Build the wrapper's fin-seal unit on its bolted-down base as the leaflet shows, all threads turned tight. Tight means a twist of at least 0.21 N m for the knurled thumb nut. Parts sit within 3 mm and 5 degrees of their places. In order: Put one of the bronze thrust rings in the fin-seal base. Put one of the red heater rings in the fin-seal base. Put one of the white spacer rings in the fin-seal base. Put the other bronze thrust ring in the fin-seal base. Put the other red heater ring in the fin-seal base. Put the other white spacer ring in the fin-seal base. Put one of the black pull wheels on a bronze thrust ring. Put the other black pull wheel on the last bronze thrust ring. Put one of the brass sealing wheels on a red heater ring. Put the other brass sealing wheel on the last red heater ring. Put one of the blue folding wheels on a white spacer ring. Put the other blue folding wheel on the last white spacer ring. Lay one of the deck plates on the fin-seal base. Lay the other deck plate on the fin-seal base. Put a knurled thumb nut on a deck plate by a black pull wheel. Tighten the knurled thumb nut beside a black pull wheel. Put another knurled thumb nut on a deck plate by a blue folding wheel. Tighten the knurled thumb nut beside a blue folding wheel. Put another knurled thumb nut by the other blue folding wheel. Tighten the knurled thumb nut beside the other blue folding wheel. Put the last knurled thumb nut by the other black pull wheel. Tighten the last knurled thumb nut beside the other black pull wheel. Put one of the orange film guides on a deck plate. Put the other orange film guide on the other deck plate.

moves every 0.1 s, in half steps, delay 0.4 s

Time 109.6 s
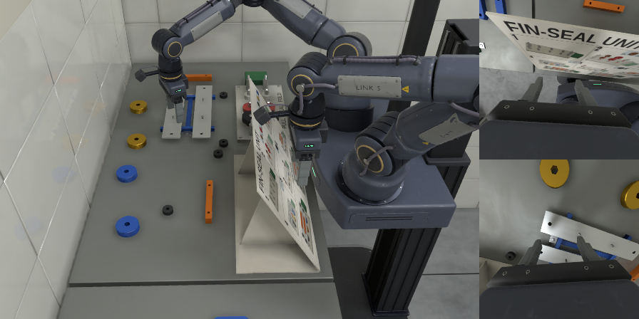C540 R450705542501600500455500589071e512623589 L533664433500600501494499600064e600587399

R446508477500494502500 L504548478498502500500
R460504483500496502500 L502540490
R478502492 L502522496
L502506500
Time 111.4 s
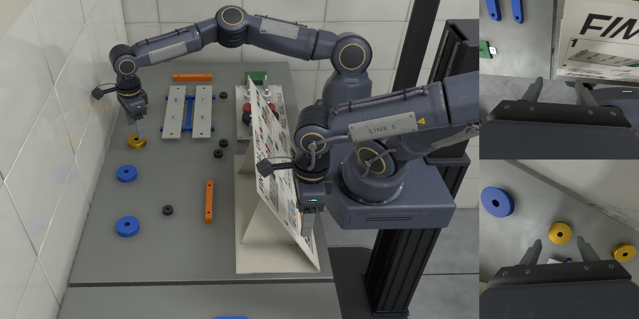C540 R425710530500600500448500586071e496641561 L534679414500600500497500600064e604589398

R502530502
R502520504
R502510502
hold
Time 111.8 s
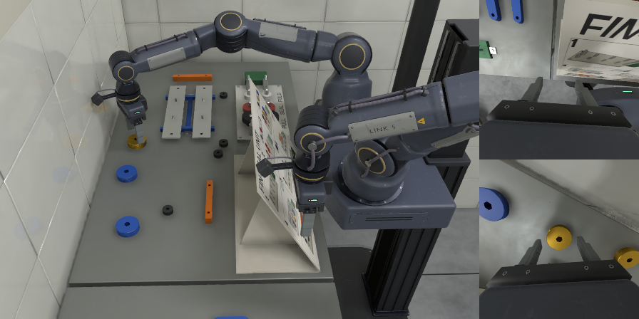C540 R424715530500600500448500585071e495644559 L534679414500600500497500600064e604589398

hold
R502498500500498502460
R502498500500500502460
R502498502500500500460
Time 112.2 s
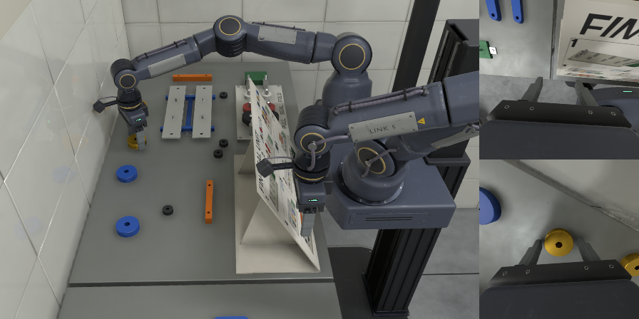C540 R424720530500600500448500586071e495647559 L534679414500600500497500600064e604589398

hold
R504500500500500500460
R502500500500500500490
R502500500500500500490
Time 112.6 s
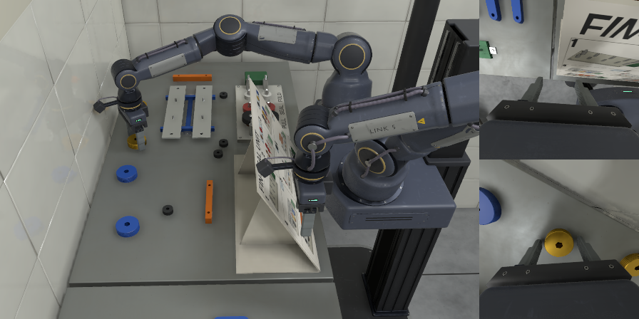C540 R424720530500600500448500585064e495647559 L534679414500600500497500600064e604589398

R502500500500500500490
R502496500
R502476500
R504452502
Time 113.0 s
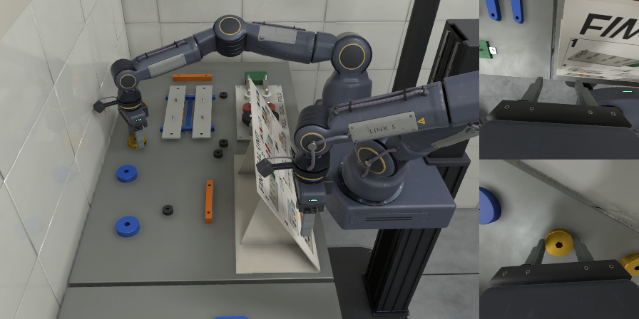C540 R424720530500600500448500585056e495647559 L534679414500600500497500600064e604589398

R512432506500498502500
R526424512500496500500e515454538
R552436525498494500500
R577454537498492500500
R591468542500490500500
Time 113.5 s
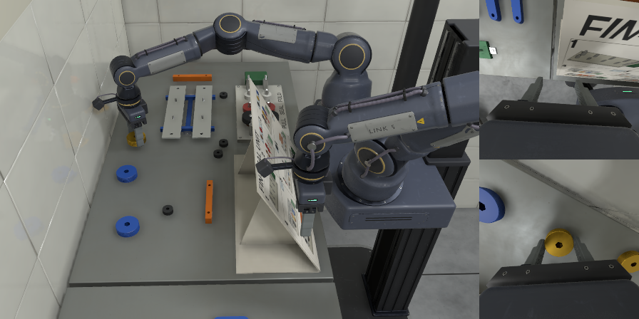C540 R424716530500600500448500585056e495644559 L534679414500600500497500600064e604589398

R597476544500488498500
R599482544500490498500
R597484544500490498500e563458569
R597486544500490498500e565462563
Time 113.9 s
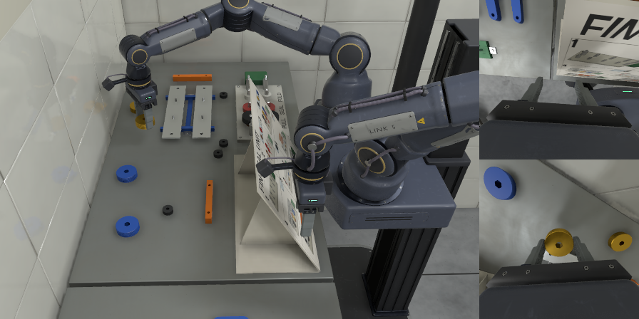C540 R434704535499600500444500583056e501632574 L534679414500600500497500600064e604589398

R597486544500490498500e569460557
R597486544500490500500
R595486542498490500500
R597486542498490498500
